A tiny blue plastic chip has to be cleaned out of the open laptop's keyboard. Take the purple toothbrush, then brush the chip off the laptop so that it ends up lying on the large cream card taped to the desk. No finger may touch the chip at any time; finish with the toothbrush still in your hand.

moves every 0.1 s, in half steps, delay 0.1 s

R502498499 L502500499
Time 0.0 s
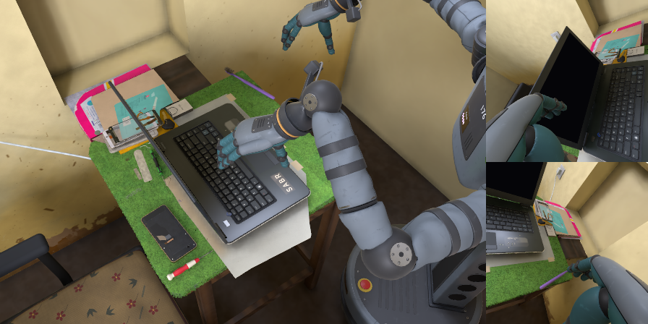C554 R539686479500600500402500520096t515488623i521606624m504606625r487607622l472604602e619660505 L503673381500600500598500480096t515512623i521394624m504394625r487393622l472396602e553657322

Rm500498500
Ri498500500m500481499r500489501l500498501
R501500497i496500500m500456485r500458494l502476507 L503498497
Ri495500500m502445462r502437467l506446496
Rm502459456r503449447l507439468
Ri498500500m502482469r502476456l505461455
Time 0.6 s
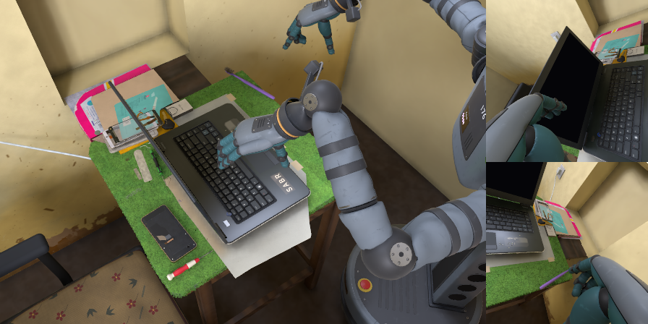C554 R539686479500600500402500520076t515488623i517605624m505553599r488550603l476563606e619660505 L503673381500600500598500480096t515512623i521394624m504394625r487393622l472396602e553657322

Rl501489465
Rm500499494r500500496l500501484
Rm500500495r500500498l500501494
Rr500501496l501500497 Lm500502500
Li498500500m500519499r500511501l500502501
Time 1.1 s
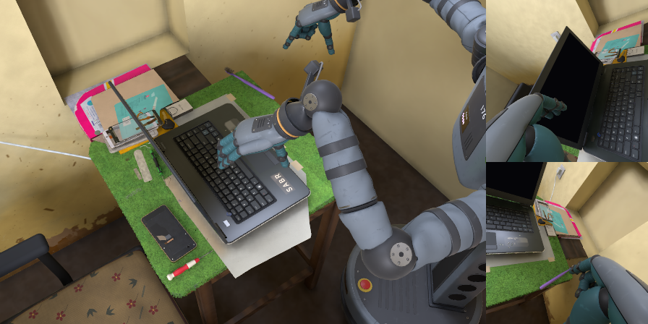C554 R539686479500600500402500520072t515488623i516605624m506544575r490539569l478539561e619660505 L503673381500600500598500480096t515512623i521394624m504394625r487393622l472396602e553657322

Rr500500498 Li496500500m500544485r500542494l502524507
Rr500500499 Li495500500m501555462r502563467l506554496
Lm502541456r503551448l507561468
Li498500500m502518469l504538454
Lm501504487l502511463
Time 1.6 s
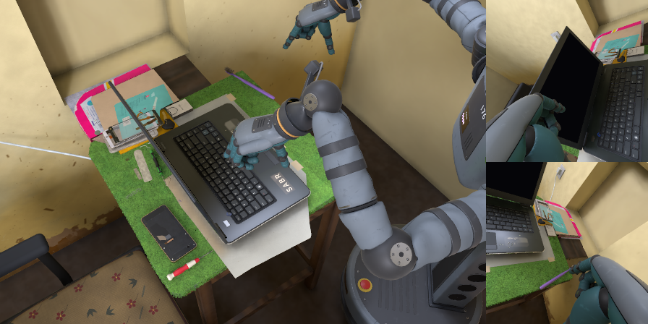C554 R539686479500600500402500520072t515488623i516605624m506544574r490540566l479539560e619660505 L503673381500600500598500480072t515512623i516396624m505455585r490460581l478459587e553657322

Lm501501494l500500484
Li500501500m500500495r500499495l501499495
R496502501t500506501i500495501 Lt500494501i500506501l500500498
R484506508t500511501i500489501 Lt500489501i500511501
R462516519t500511501i500489501 Lt500488501i500514498r500500499
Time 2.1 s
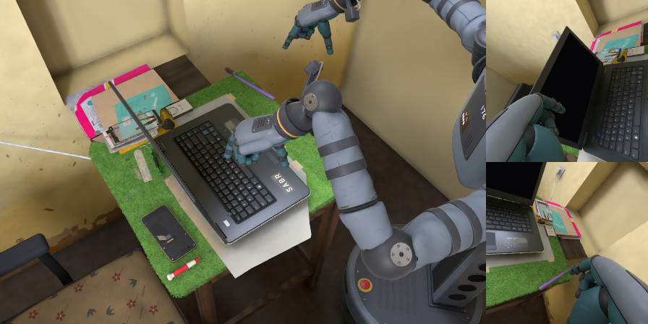C554 R538687479500600500402500520067t515491624i516602625m506544574r490540566l479539560e619660505 L503673381500600500598500480066t515509624i516399625m506456574r490459567l479461560e553657322

R439526532t500510500i500488496 Lt500489499i500514492
R427534539t500510494i500487487 Lt500489494i500514485
R427540539t500512486i500488484 Lt500487485i500512485
R429546538t500511484i499496492 Lt501489484i501510491
R433550537t500505493i499500500 Lt500491488i501510497
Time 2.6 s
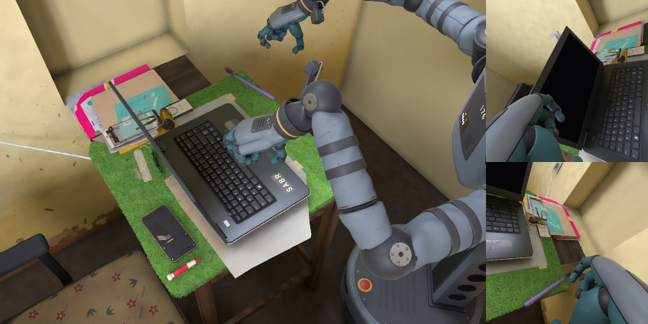C554 R520696489501600499402501520036t516511615i516580611m506544574r490540566l479539560e609664501 L503673381500600500598500480033t516488615i516423609m506456574r490460566l479461560e553657322

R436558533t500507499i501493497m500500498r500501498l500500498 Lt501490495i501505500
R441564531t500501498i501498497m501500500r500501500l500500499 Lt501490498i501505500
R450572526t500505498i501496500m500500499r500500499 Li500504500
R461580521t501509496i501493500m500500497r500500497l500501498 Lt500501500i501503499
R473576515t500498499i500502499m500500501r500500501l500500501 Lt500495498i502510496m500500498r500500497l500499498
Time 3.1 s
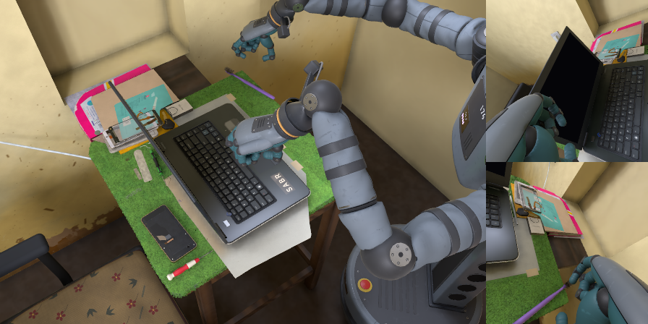C554 R504714497501600499402501519027t516518609i516577611m506544573r490540565l479539559e596669493 L503673381500600500598500480015t517475606i517432608m506456574r490460566l479461560e553657322

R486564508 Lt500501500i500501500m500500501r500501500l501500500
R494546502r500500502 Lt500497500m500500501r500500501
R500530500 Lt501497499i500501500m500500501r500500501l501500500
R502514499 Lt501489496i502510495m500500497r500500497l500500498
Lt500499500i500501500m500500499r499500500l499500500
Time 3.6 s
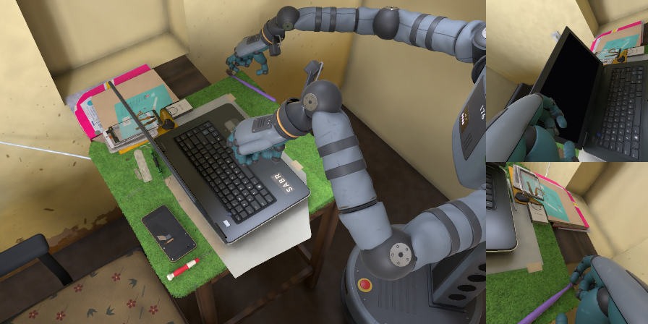C554 R501728500500600500402500520031t516515608i516579609m506544574r490540566l478539560e591675488 L503673381500600500598500480010t517471605i518436607m506456574r490460566l479461559e553657322

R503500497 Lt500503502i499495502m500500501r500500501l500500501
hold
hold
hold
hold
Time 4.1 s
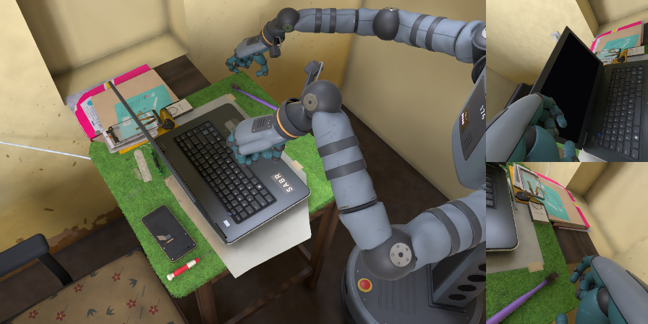C554 R501728499500600500402500520031t516515608i516579609m506544574r490540566l478539560e591675488 L503673381500600500598500480012t518472606i518434608m506456574r490460566l479461560e553657322

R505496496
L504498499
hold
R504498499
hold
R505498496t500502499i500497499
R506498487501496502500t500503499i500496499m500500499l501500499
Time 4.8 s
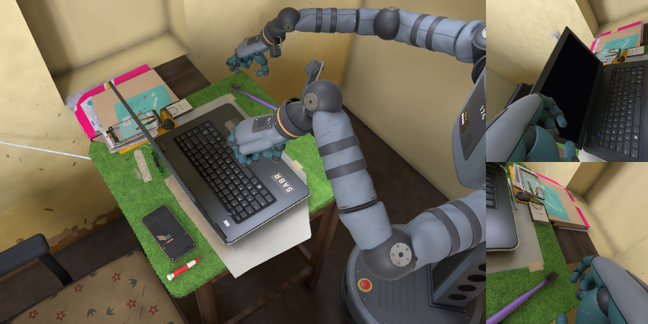C554 R501728499500600500402500520031t516515608i516579609m506544574r490540566l478539560e591675488 L503673381500600500598500480012t518472607i518434608m506456574r490460566l479461560e553657322

R510498475501492502500t501511498i502489497m500500497r500500498l501501498
R513498461500486500500t500502499i500498499m499500500r501500500l501500500
R515502451502482499500t500499499i500502500m500500501r500500501l500500501
R518510448500482500500m500500502r500500501
R515516451500482500500
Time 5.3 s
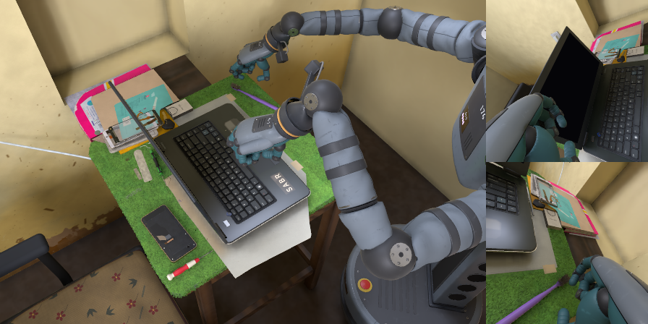C554 R503728492500600501400500510024t516520606i516574607m506544574r491540566l479539559e595676490 L503673381500600500598500480012t518472607i518434608m506456574r490460566l479461560e553657322

R510522464500486500500t500499500
R507524480500490500500
R505520492
R503512497
hold
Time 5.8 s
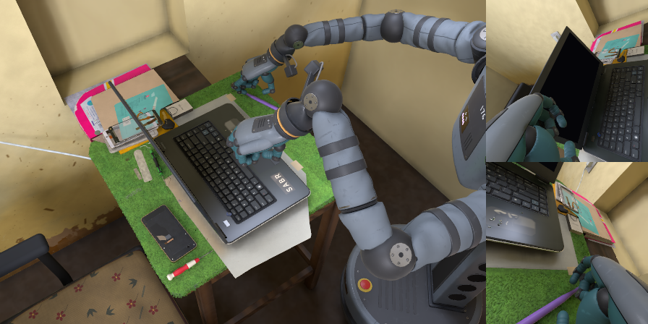C554 R506734484500600501400500499027t516518606i516576607m506544574r490540566l479539560e596679490 L503673381500600500598500480012t518472607i518434608m506456574r490460566l479461560e553657322

hold
R501500497e495494498
R501504497e493492498
R502508499e492496497
R502510499e492498495
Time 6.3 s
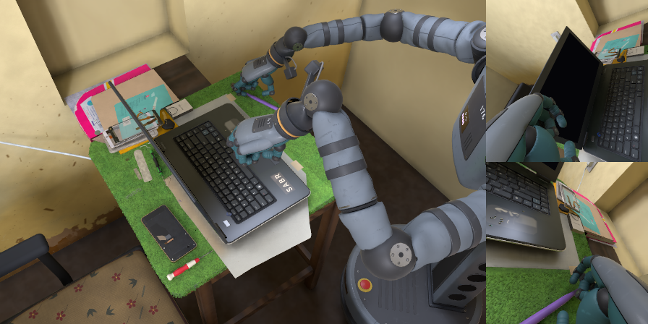C554 R505735484500600501400500499027t516518606i516576607m506544574r490540566l479539560e596678490 L503673381500600500598500480012t518472607i518434608m506456574r490460566l479461560e553657322

R501510497498500501500e492496495
R501508497
R503504497
R504502499
hold
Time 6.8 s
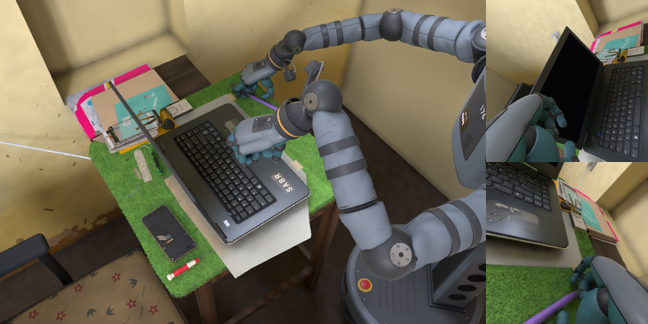C554 R505738484499600500400499499027t516518606i516576607m506544574r490540566l479539560e595678490 L503673381500600500598500480012t518472607i518434608m506456574r490460566l479461560e553657322

hold
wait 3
R503500497
hold
R502500499
hold
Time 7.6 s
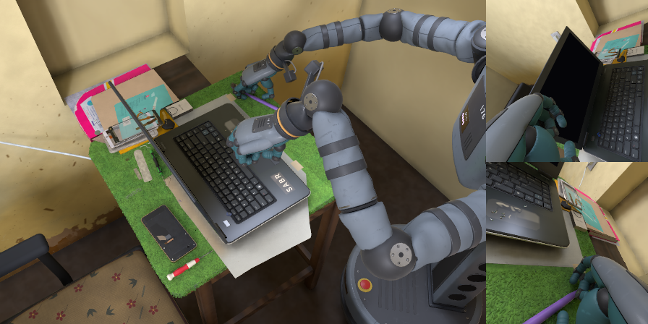C554 R505738484499600500400499499027t516518606i516576607m506544574r490540566l479539560e595678490 L503673381500600500598500480012t518472607i518434608m506456574r490460566l479461560e553657322

hold
hold
hold
hold
R504500499
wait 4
R501500497
hold
hold
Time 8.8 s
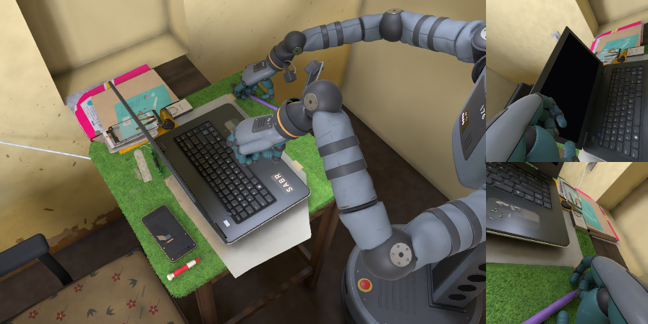C554 R505738484499600500400499499027t516518606i516576607m506544574r490540566l479539560e595678490 L503673381500600500598500480012t518472607i518434608m506456574r490460566l479461560e553657322

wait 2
Rt501504500i501495500
hold
Ri500495500
Rt500502500i500495500
Rt500502500i500495500
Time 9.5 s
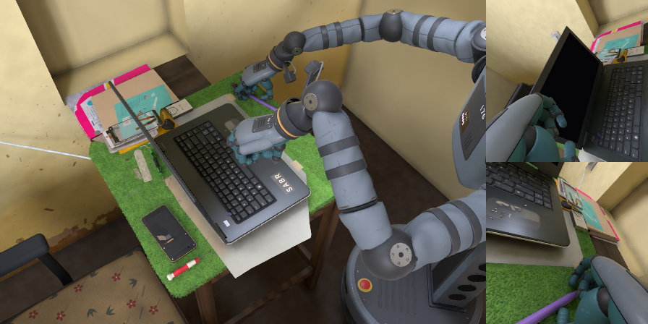C554 R505739484499600500400499499021t517522606i517571607m506544574r490540566l479539560e595678490 L503673381500600500598500480012t518472607i518434608m506456574r490460566l479461560e553657322

Ri501495500
Rt500504500i500495500
Ri500495500
Rt501504500i501495500
Rt501504500i501495500
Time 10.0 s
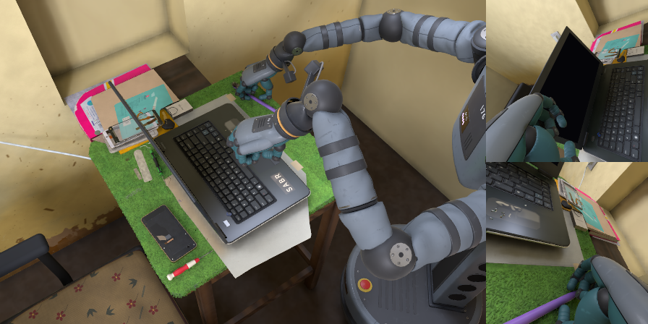C554 R505739484499600500400499499012t517526606i518563608m506544574r490540566l479539560e595678490 L503673381500600500598500480012t518472607i518434608m506456574r490460566l479461560e553657322

Rt501504500i501495500
Rt500504500i500495500
R504500499t500504500i500495500
Rt500504500i500495500
Rt500500499i500499499
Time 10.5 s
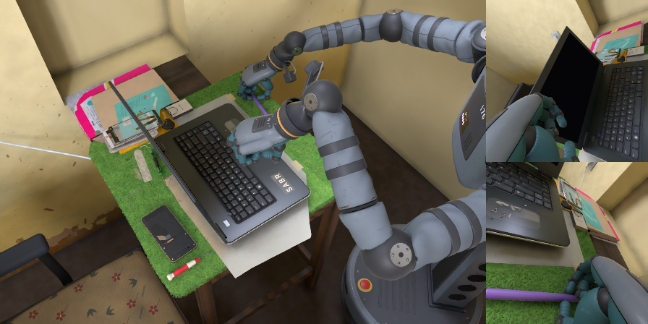C554 R505739484499600500400499499004t517531607i518557608m506544574r490540566l479539560e595678490 L503673381500600500598500480012t518472607i518434608m506456574r490460566l479461560e553657322

Rt500503498i501496497m500500498r500500498l500500498
R502502499t501506497i502494496m500500497r500500497
Rt501507497m500500497l501500497
Rt500507497i501492496m500500497r500500497l501501497
Rm500500497r500500497
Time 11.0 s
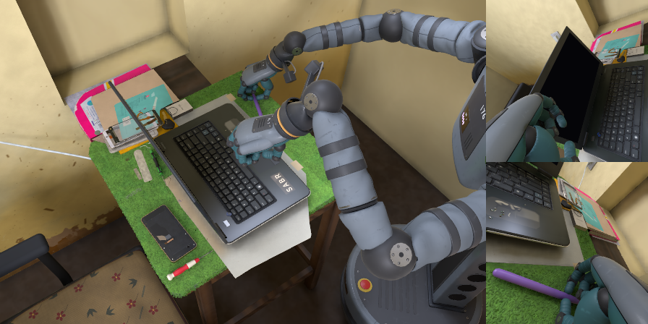C554 R505739484499600500400499499001t518534606i520556607m506544571r490540563l479539557e595678490 L503673381500600500598500480012t518472607i518434608m506456574r490460566l479461560e553657322

Rm500500497r500500497l501500498
Rm500500497r500500497l500500498
hold
Rm500500497r500501497l500500498
hold
R502496499m500500497l500501498
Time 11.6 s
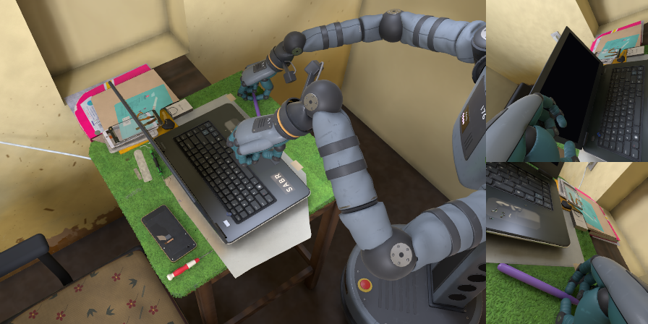C554 R505739484499600500400499499000t518534606i519556608m506544567r491540559l479540553e595678490 L503673381500600500598500480012t518472607i518434608m506456574r490460566l479461560e553657322

R502492499m500501498r499501499
R502486499
R504480499500500500500
R504478499m500501499r500501499l500501499 L503500497
R503478497
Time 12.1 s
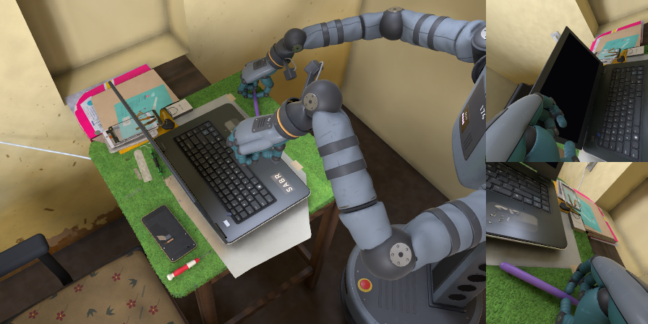C554 R505736484500600500400500499000t518535606i519555608m506545563r490542557l478541552e596677490 L503673381500600500598500480012t518472607i518434608m506456574r490460566l479461560e553657322

R501484497
R502492499
hold
hold
R501494497 L504500499506498498500
R503488497 L506502498510496494500
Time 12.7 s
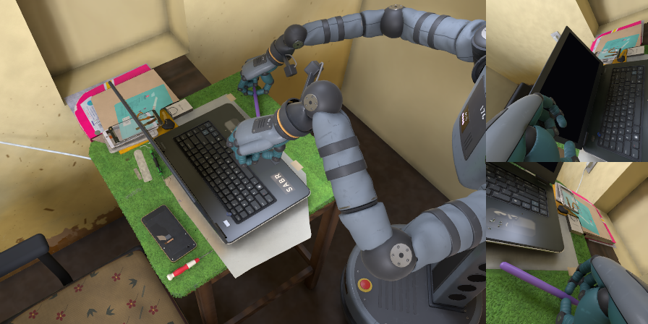C554 R505733484500600500400500499001t518535606i519555608m506546563r490542556l478542551e596676491 L503673380500600500598500480012t518472607i518434608m506456574r490460566l479461560e553657322

R503478497 L509506496517494489500
R505468496 L512510498522492485500
R505458490495502498500 L516514498526490484500
R507450484488506496500 L519516499526488484500
R510446477478510493500 L520518501526490484500
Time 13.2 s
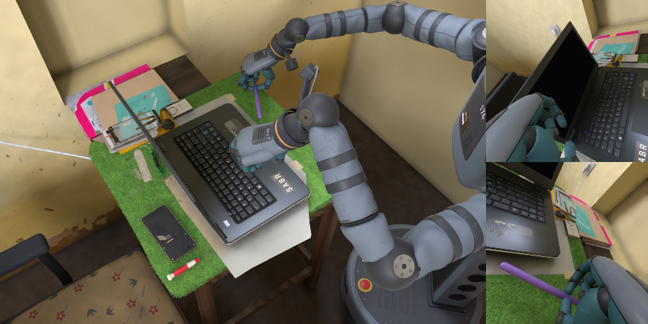C554 R506727483500600498400500499001t518535606i519555608m506546563r490542556l478542551e596673492 L506675381510598517599492486012t518472607i518434608m506456574r490460566l479461560e555661319

R513444472471512492500 L520518503526490484500
R514450465469514491500 L523518504526490484500
R516454459467514491500 L521518505526490484500
R519460454467514491500 L521518505526490484500
R521466453469514491500 L521518505526490484500
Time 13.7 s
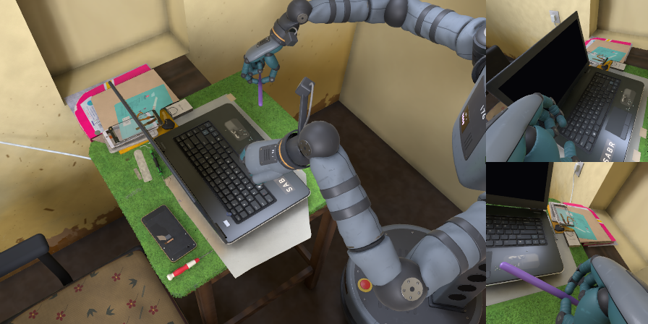C554 R509713473506596472401509510001t518535606i519555608m506546563r490542556l478542551e597669494 L511680383522588542598479492012t518472607i518434608m506456574r490460566l479461560e559668313

R522470451469514491500 L520516507527490485500
R521474449467514491500 L521516509527490485500
R520476447467514491500t500505498i502491495r500501500 L521516511526490484500
R522478446469514491500 L520516512526490484500
R524482446469514491500 L518514514526492484500
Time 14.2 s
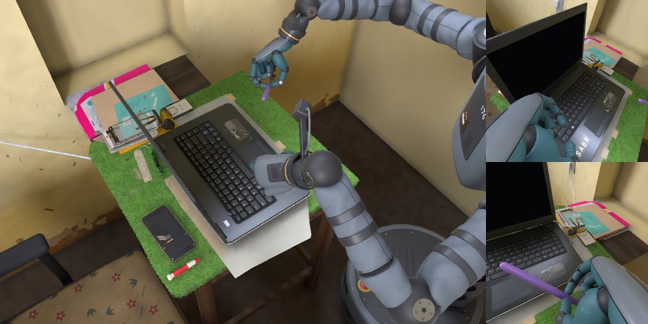C554 R514704459508582444404521519001t518535606i519555608m506546563r490542556l478542551e600670496 L517684387529571565594466495012t518472607i518434608m506456574r490460566l479461560e565675308

R523484444467514493500 L518514514526492484500
R523486444467514493500 L519514516526490484500
R525488443467514491500 L518514519526490484500e520520490
R525488443469514491500 L518512519526490484500
R524490441469514491500e510506503 L516512520526490484500
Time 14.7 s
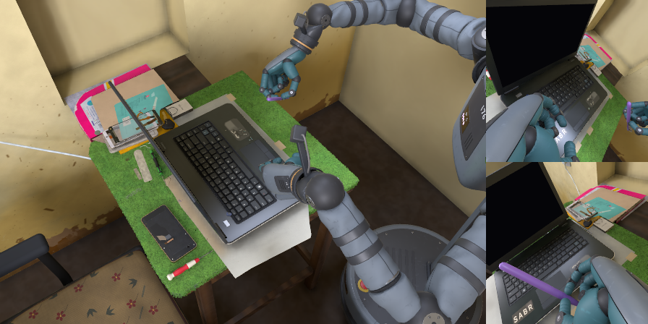C554 R520700443504561421409535523001t518534606i520555608m506546563r490543556l478542551e604673497 L521687392531548582588454493012t518472607i518434608m506456574r490460566l479461560e570681305

R524492441467512491500 L514510520526490484500
R524494441467512491500 L515510522526490484500
R524494441469514491500 L516508524526490484500
R524494441469514493500 L514506525526490484500
R526496441467514493500 L512506525526490484500
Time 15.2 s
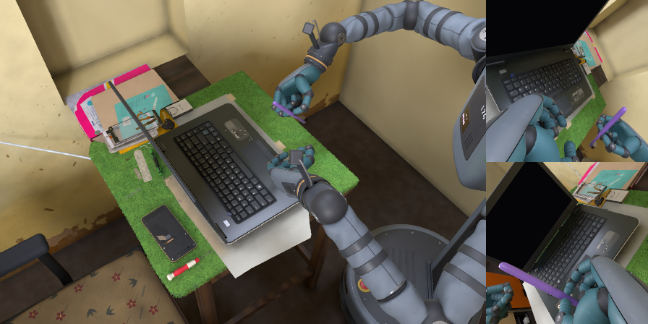C554 R526696426497534406416550521001t518534606i520555608m506546563r490543556l478542551e608676498 L525689398528521594581442488012t518472607i518434608m506456574r490460566l479461560e576688304

R524498441467514491500 L511506524525490486500
R521500449469514491500 L510504520519492488500
R518500459469514493500 L508502516512496493500
R513500473476510494500 L507500512506498498500
R509498484483506496500 L505500507502498499500
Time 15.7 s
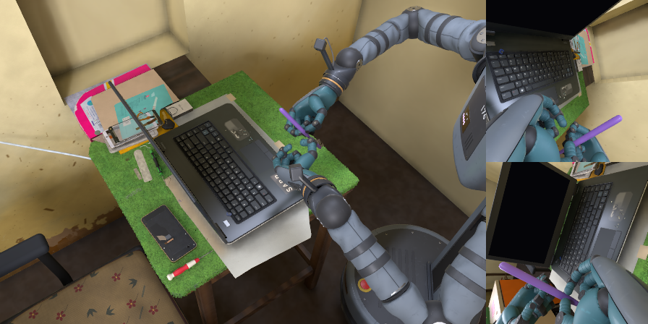C554 R532695412485506401423562515001t518534606i520555608m506546563r490543556l478542551e611682497 L527690404522499597575436482012t518472607i518434608m506456574r490460566l479461560e580695306

R505498492490504497500 L503500503
hold
hold
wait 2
R503502501
R501504502
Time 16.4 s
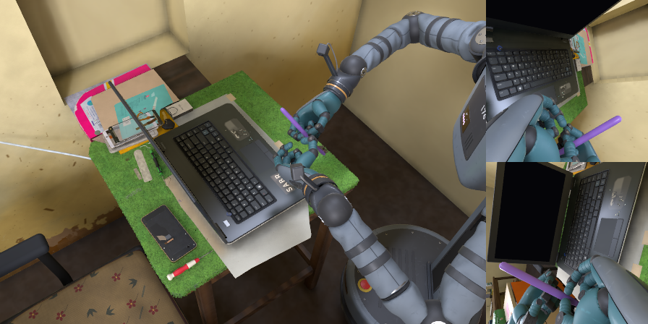C554 R532695409482498402425565512001t518534606i520555608m506546563r490543556l478542551e612684496 L527690406521498598575436482012t518472607i518434608m506456574r490460566l479461560e580695307

hold
hold
hold
L503500507503500501500
L506500517503498503500
L510500526507496506500
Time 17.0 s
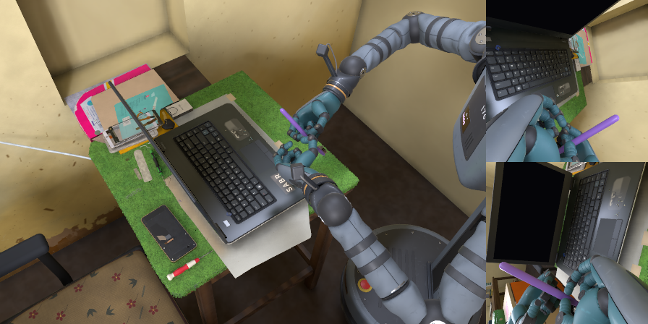C554 R532695410482498402425565513001t518534606i520555608m506546563r490543556l478542551e612684496 L527690406521497598575436482012t518472607i518434608m506456574r490460566l479461560e580696307

L512498532509494507500
L512498530508494505500
L509498524506496504500
L506498515
L504498509
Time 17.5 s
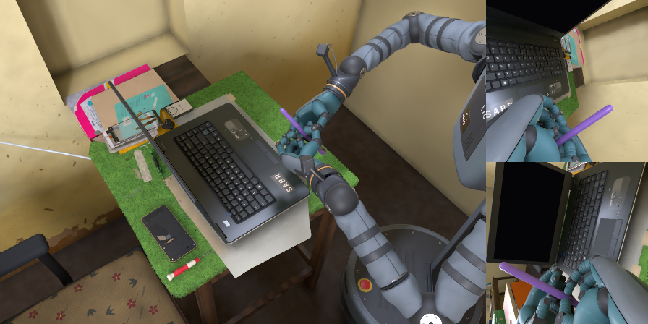C554 R532695410482498402425565513001t518534606i520555608m506546563r490543556l478542551e612684496 L529689414518492598579441481012t518472607i518434608m506456574r490460566l479461560e581700312

hold
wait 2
Lt500495500i500505500
hold
Li501505500
Lt500498500i501505500
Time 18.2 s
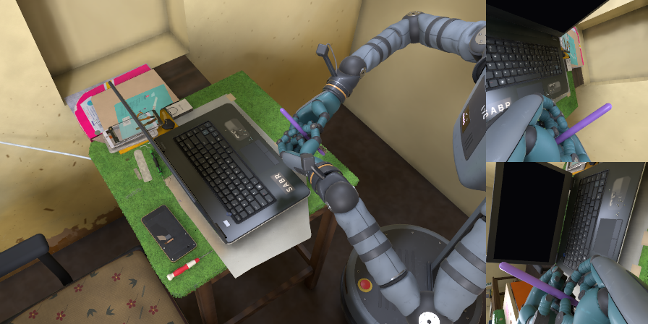C554 R532695410482498402425565512001t518534606i520555608m506546563r490543556l478542551e612684496 L529689415517492598579441481006t518468607i518438608m506456574r490460566l479461560e580701313

Li501505500
Lt500498500i500505500
Lt500497500i500505500
Lt500501500i500501500
Lt501498498i501503498m500500499r500500499l500500499
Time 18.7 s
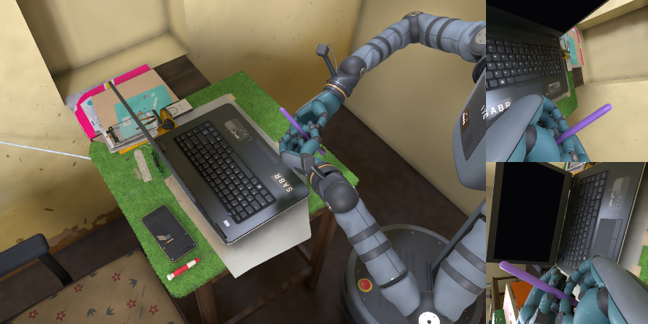C554 R532695410482498402425565512001t518534606i520555608m506546563r490543556l478542551e612684496 L529689415517492598579441481002t518466607i518443609m506456574r490460566l479461560e580701313

Lt501494496i502506496m500500497r500500497l500500497
Lt501491495i502508495
Lm500500497r500500497l501500497
Lt500491496i500509495m500500497r500500497l501499498
L502498499m500500497l501499498
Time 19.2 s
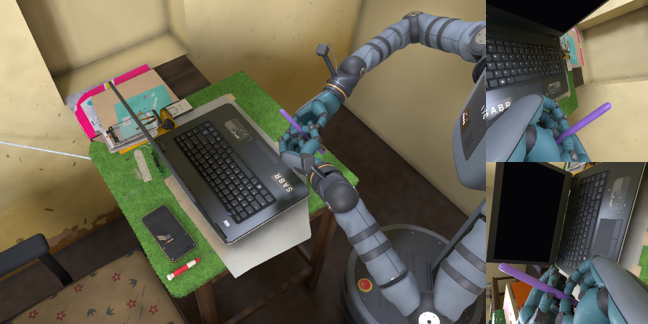C554 R532695410482498402425565513001t518534606i520555608m506546563r490543556l478542551e612684496 L529689415517492598579441481000t518465605i520445607m506456571r490460563l479461556e580701313

Lm500500497r500500497l500500498
Li502508496m500500497r500500497l500500498
hold
Rt500503499i500496498 Lm500500497r499499497l500499498
Rt500500499i500500501
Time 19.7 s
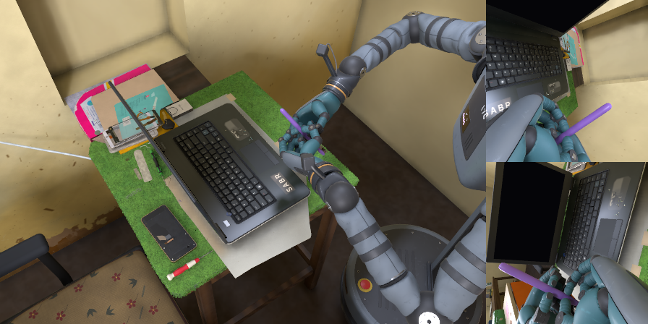C554 R532695410482498402425565512001t518534606i520554608m506546563r490543556l478542551e612684496 L529689415517492598579441481000t517465606i520445608m506456566r491460559l479460553e580701313

Rt500499500i500501500
Rt500498500i500502499 Lt501491496i500509495m500499498r500499499l500499499
Rt500497500i500502499
Rt500497500i500503499
Rt499492500i499510500m500499504r500498503l500499503 Lr500498499
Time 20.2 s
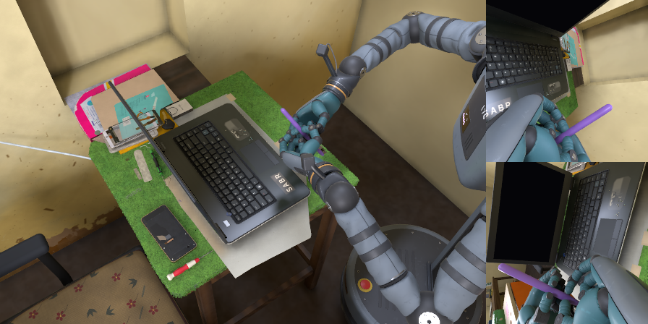C554 R532695410482498402425565512005t518532606i519557608m506546563r490543556l478542551e612684496 L529689415517492598579441481000t517465606i519445607m506455563r490459557l478458551e580701313

Rt499492501i498511500m500498507r500497504
Rt499495500i498509500m500498507r500498507l501498506
Rm500499507l500499503
Rr500500504l500500503
Rt500501500m500500503r500500502l500500502
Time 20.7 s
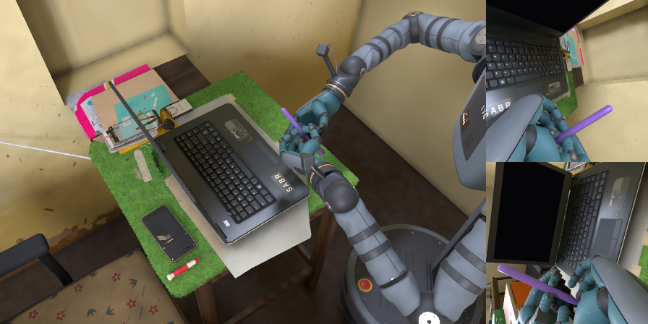C554 R532695410482498402425565512017t517524606i517569607m506543571r490540563l478540556e612684496 L529689415517492598579441481000t517465606i519445607m506455563r490457556l478458551e580701313

Rr500500502
Rm500500501r500500502
R503498503l501500501
R504498509
R506498521
R507498536l500499501 L501498497
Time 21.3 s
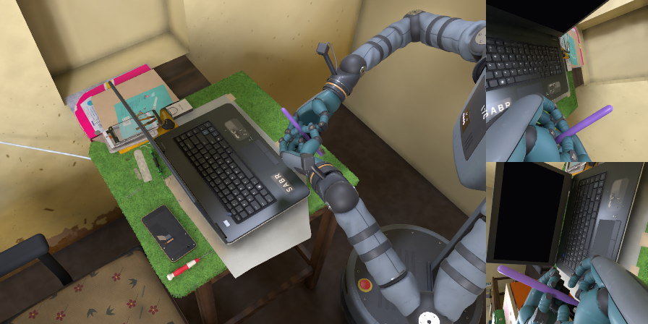C554 R533695411482498402425565512016t517525606i517569607m506543574r490540566l479540559e612684496 L529689415517492598579441481000t517465606i519445607m506455563r490457556l478458551e580701313

R508498544503500501500 L500498494499502503500
R509498546506498500500 L498496488498504507500
R507496547511496500500 L494494483495510515500
R505492545514494503500 L490492480492516523500
R505490545519494504500 L487494477489520528500
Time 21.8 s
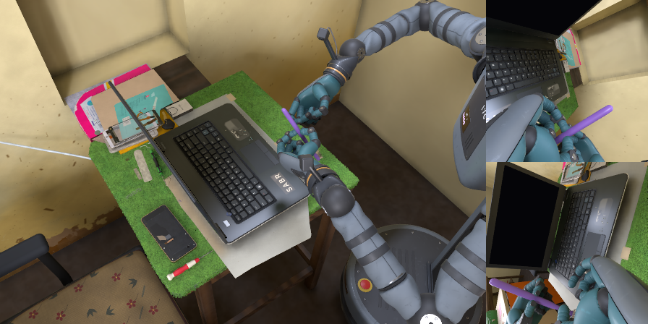C554 R534695424484504401424563515016t517525606i517569607m506543574r490540566l479539560e619678501 L528689412523497597582447478000t517465606i519445607m506455563r490457556l478458551e580699311

R505488545521494505500 L484496476487520528500
R504488544521492505500 L484496476488520530500
R503486542519492504500 L484498476488522530500
R502486540519494504500 L482502477487522528500
R500486539520494503500 L482502477488520530500
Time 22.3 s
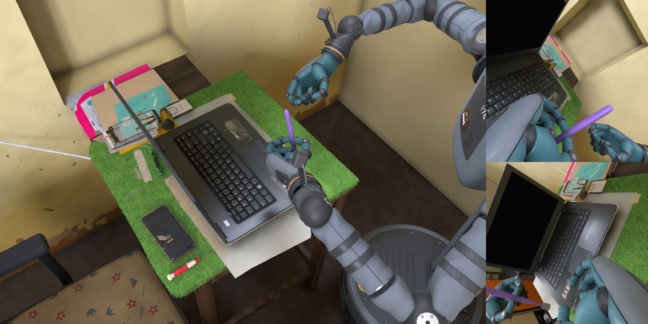C554 R535692436490522403421557521016t517525606i517569607m506543574r490540566l479539560e622673503 L524689405540516590588468466000t517465606i519445607m506455563r490457556l478458551e575695311

R501488536520494503500 L483504479490520530500
R498486535519494504500 L484508480489520528500
R498486533519492504500 L486510480487520528500
R499484530520492503500 L486512482488520530500
R500484528520494503500 L487514484488520530500
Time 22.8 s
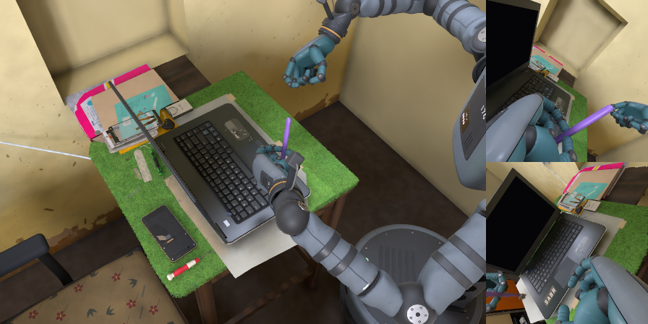C554 R534689447495539408418550526016t517525606i517569607m506543574r490540566l479539560e622669504 L519692399549538578587487452000t517465606i519445607m506455563r490457556l478458551e571692314

R497486527520494503500 L487514484487520528500
R497486525520494503500 L488516485487522528500
R499484524519494504500 L491518488487522528500
R498484522519492504500 L493520488488520530500
R497486520520492503500 L494522490490520530500
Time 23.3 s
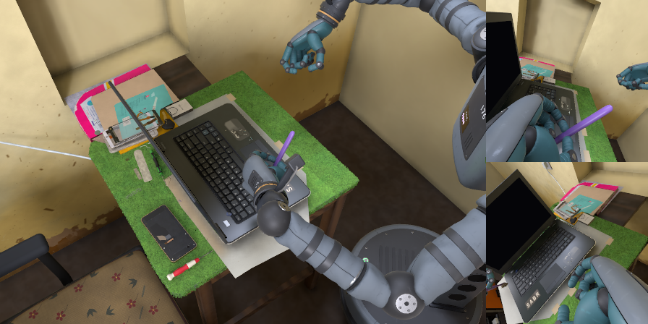C554 R534686455499555417415543530016t517525606i517569607m506543574r490540566l479539560e620666504 L516697395550560562576503436000t517465606i519445607m506455563r490457556l478458551e566689318

R498486518520494503500 L495522491489520528500
R498488516521494505500 L495522491487520528500t502492496
R497488514519494504500 L497524493488520530500
R497488514519494504500 L498524494488520530500
R499488513520494503500 L498524494487520528500
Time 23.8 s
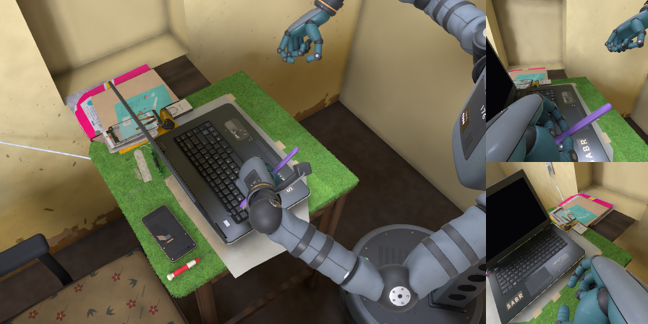C554 R532683460502570429411534532016t517525606i517569607m506543574r490540566l479539560e616664504 L514705393541579546560514421000t518465606i519445607m506455563r490457556l478458551e563688320

R500488511520492503500 L499524496489520528500
R499490509519492504500 L501526497489520528500
R498490507520494503500 L503526497487520528500
R498490507520494503500 L503526497488520530500
R500492504519494504500 L504528499490522530500
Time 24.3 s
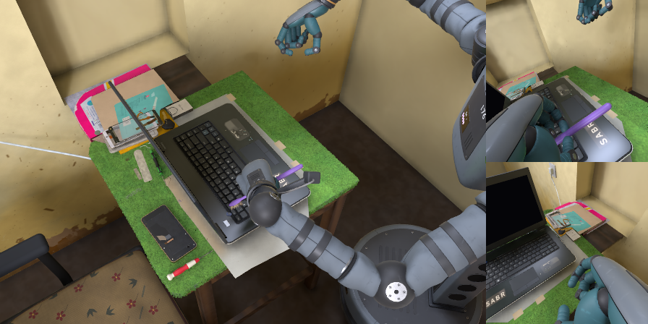C554 R531681464504582444409526531016t517525606i517569607m506543574r490540566l479539560e612662503 L513712391525592529539518410000t518465606i519445607m506455563r490457556l478458551e562688322

R500492504519494504500 L504528499489522528500
R499492503521492505500 L504528500489520528500
R500494500520492503500 L504524500490516525500
R502496499520494503500 L504520499492512518500
R502496499517496504500 L504514499495508510500
